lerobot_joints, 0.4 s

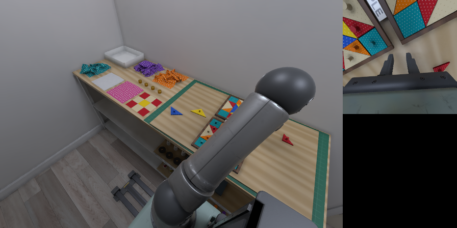R joints 111 38 8 91 -6 52 -78, -111 -546 881, 0 0 -100, -39 -92 -1, 30. Torso joints 474. Base. Camera -18 87 1486, 43 -54 -72, -79 -62 0
{"j1.pos": 111.3, "j2.pos": 38.2, "j3.pos": 8.2, "j4.pos": 90.9, "j5.pos": -6.3, "j6.pos": 51.6, "j7.pos": -77.9, "grip.pos": 27, "t1.pos": 473.7, "forward.pos": 0.0, "left.pos": 0.0, "turn_left.pos": 0.0}

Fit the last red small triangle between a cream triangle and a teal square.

{"j1.pos": 113.5, "j2.pos": 49.5, "j3.pos": 4.3, "j4.pos": 69.2, "j5.pos": -3.8, "j6.pos": 61.6, "j7.pos": -73.3, "grip.pos": 27, "t1.pos": 473.7, "forward.pos": -0.1, "left.pos": 0.0, "turn_left.pos": 0.0}
